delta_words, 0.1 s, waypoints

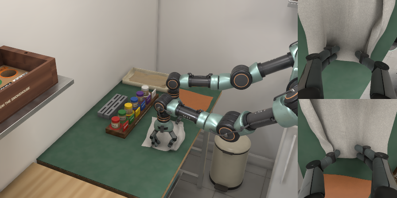R 139 1088 1495, 1 100 -4, -97 1 25, 38, tips 0 -27 145, 12 25 146, -12 31 146. L 91 1088 1310, 4 100 3, 97 -4 -25, 40, tips 0 28 145, 12 -26 146, -12 -34 145. Base. Camera 1106, 1 54 84, 100 -2 0

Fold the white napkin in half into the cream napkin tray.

R right 1 down 2 tipleft 1 close 13t500506499i500495499m500493499 L right 4 down 2 near 1 tipaway 0 close 22t500488497i500509498m500511499 B501500500
